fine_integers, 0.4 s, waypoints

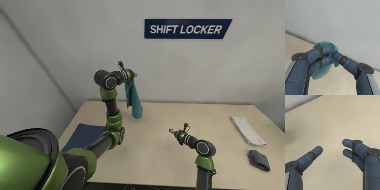R 501 -127 1012, 65 15 -74, 3 -98 -18, 40, tips 0 -29 146, 12 28 147, -12 28 147. L 611 238 1338, 80 18 -58, 40 -87 28, 0, tips 0 6 142, 12 -8 144, -12 -8 144. Base. Head 15 42. Camera 114 22 1670, 72 19 -67, 26 -97 0
50108,-12718,101194,-27788,551,-10337,3975,0,-2877,14565,1151,2808,14683,-1151,2810,14689,61125,23838,133796,26294,7756,14164,0,0,623,14175,1151,-805,14436,-1151,-784,14409,0,0,0,2601,7327

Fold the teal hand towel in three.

50096,-12707,101182,-27788,550,-10338,3976,0,-2856,14562,1152,2765,14677,-1151,2768,14683,61119,23833,133811,26279,7753,14154,0,0,-807,13402,1151,263,13921,-1152,418,13902,3,-5,0,2619,7331
